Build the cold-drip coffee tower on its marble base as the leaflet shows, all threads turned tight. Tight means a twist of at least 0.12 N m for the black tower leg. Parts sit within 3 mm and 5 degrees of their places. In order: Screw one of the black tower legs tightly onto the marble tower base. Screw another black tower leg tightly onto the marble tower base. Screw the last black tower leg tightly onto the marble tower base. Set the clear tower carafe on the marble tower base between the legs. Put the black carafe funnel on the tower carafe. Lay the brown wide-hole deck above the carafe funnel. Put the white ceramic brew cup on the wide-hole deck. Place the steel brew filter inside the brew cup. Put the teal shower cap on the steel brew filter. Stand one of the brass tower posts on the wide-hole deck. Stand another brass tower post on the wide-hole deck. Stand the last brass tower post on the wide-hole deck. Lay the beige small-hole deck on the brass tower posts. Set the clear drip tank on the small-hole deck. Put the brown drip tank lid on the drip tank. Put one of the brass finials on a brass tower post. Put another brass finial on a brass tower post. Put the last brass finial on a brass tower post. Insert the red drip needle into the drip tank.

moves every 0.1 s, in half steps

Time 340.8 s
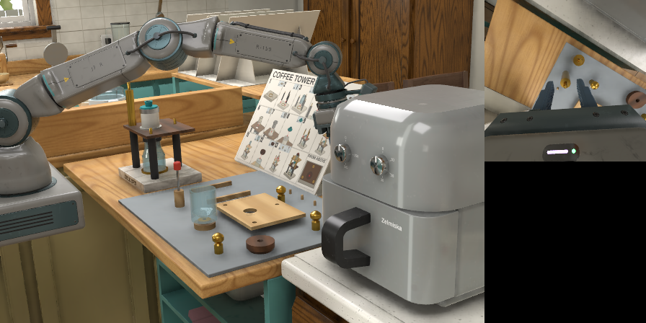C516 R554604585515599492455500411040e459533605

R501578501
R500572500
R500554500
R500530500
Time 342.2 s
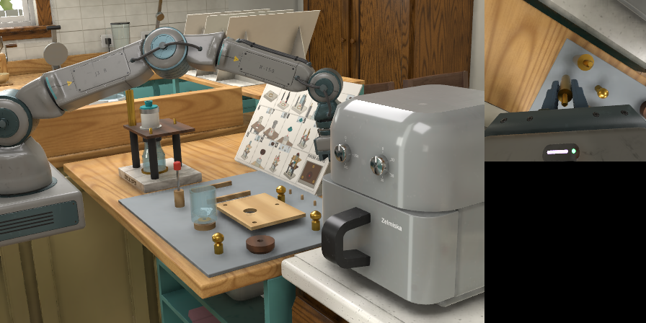C516 R554615585515599492455500411021e460538606

R500426500
R496422501
R492422509500498500500
R480434517500494500500
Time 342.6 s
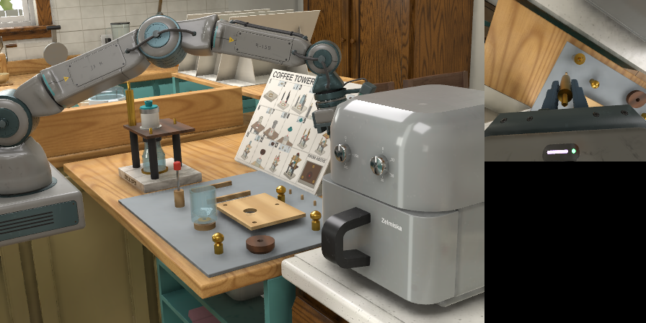C516 R553600586516598492456500410021e458532606

R461450540500486503500
R439464560500478503500e450418549
R419468583500472503500
R405464595500468503500
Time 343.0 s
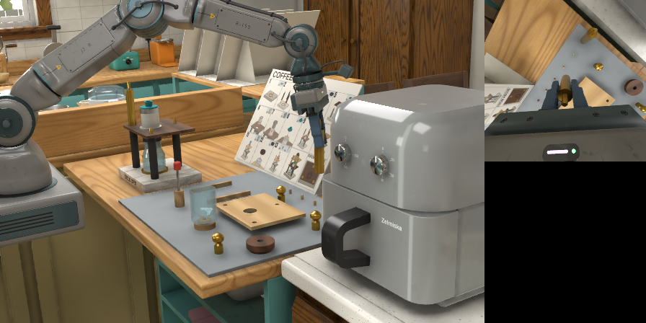C516 R540593599516599495471500404021e448516614

R400462601500464503500
R400466601501462504500
R398466602501462504500
R398464602500464503500
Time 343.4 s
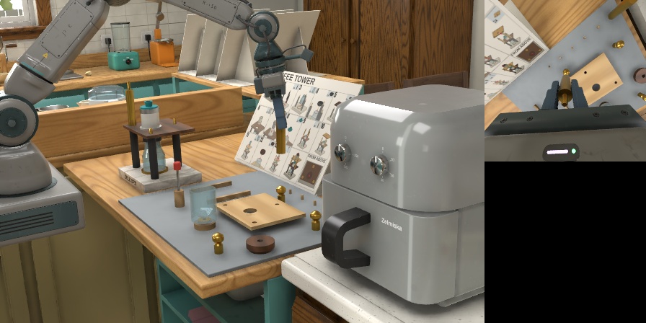C516 R520586620515599499496500400021e431498621

R398464602500464503500
R398464602500464503500
R400466601500464503500
R401464602501464501500
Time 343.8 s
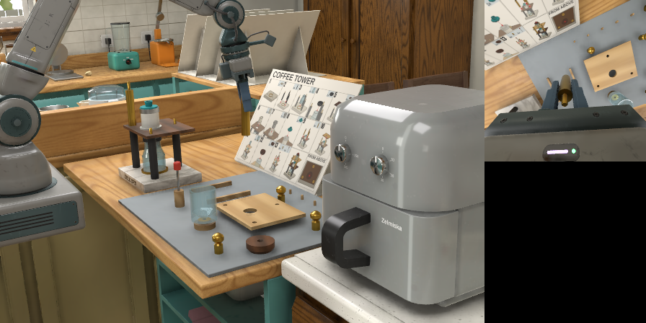C516 R500579640514599503521500402021e413487623

R401464602500462500500
R401464602500462500500
R398466602500464500500
R398466602503464500500
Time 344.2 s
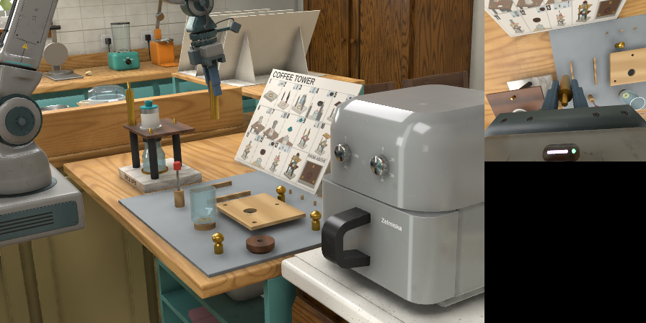C516 R480572661513599507546500411021e399481622

R398466602503464500500
R400468601501464499500
R407476596501468499500
R415482588501472499500
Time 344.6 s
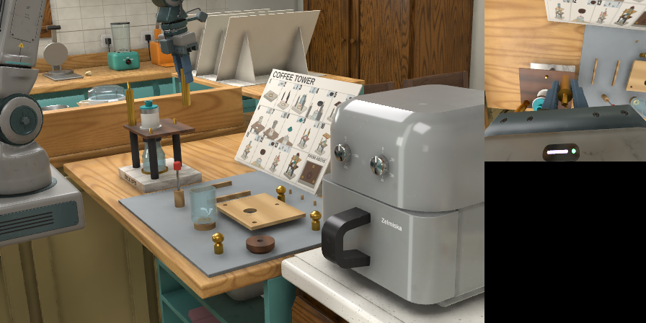C516 R460566681512599511565500424021e390478621

R435496568501476499500
R454512547501480499500
R475530526501488499500
R489538512
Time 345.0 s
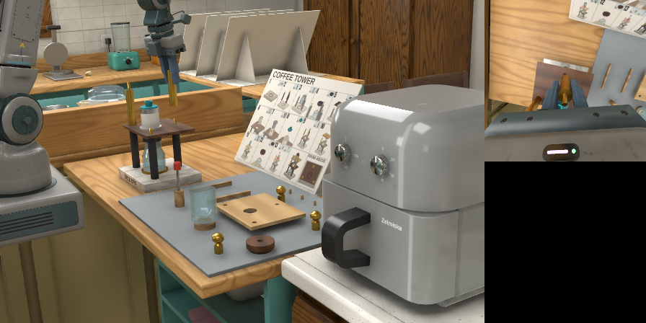C516 R452569689512598513574500432021e388478622

R496526504
R499510501
hold
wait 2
R500502500
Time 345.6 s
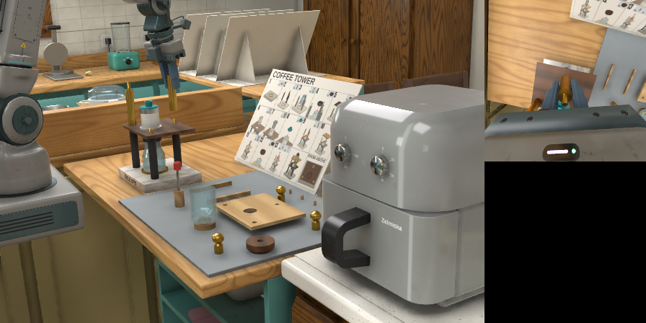C516 R451572690512598513574500432021e389478623

R500506500501500501500
R500510500
R500510500
R500510500
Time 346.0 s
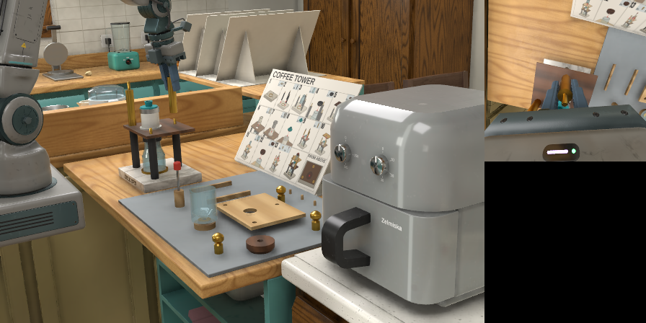C516 R451574690511598513574501432021e389479624

R500512500
R500512500
R500512500
R500512500
